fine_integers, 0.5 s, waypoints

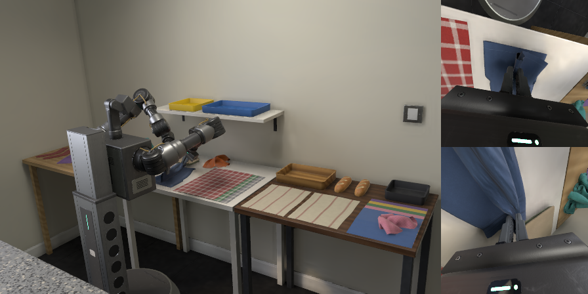R 549 58 854, 3 60 -80, -11 79 60, 7. L 330 -27 878, 3 25 -97, -11 96 24, 8. Base. Camera -1051 -1691 1645, 71 64 -29, 65 -75 -6
54893,5790,85434,-1509,29189,9762,696,33048,-2680,87823,-1579,30669,3795,812,0,0,0

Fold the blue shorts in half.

55055,5183,83521,-1525,29342,10064,560,33170,-3903,83830,-1572,30671,3931,471,0,0,1
